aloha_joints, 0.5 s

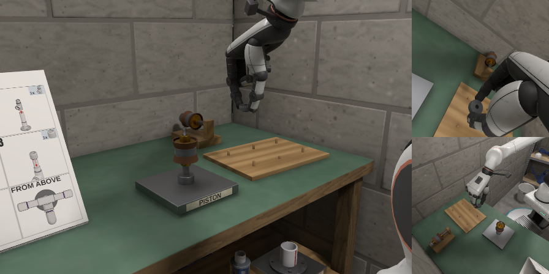R joints 16 10 103 19 43 -60, 662 -86 934, 1 0 -100, 97 24 1, 13, tips 22 42 176, 22 88 178, 9 64 89, -14 60 80, -31 59 73. Torso joints 385. Base. Camera -91 280 1095, 90 -32 -28, -34 -94 -1
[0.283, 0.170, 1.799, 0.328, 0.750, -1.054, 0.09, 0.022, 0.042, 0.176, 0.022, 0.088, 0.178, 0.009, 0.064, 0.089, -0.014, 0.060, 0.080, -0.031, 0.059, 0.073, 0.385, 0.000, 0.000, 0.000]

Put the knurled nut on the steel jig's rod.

[0.034, -0.007, 1.970, 0.063, 0.632, -0.500, 0.00, 0.022, 0.052, 0.174, 0.024, 0.078, 0.175, 0.009, 0.064, 0.090, -0.015, 0.061, 0.079, -0.030, 0.059, 0.073, 0.385, 0.000, 0.000, 0.000]
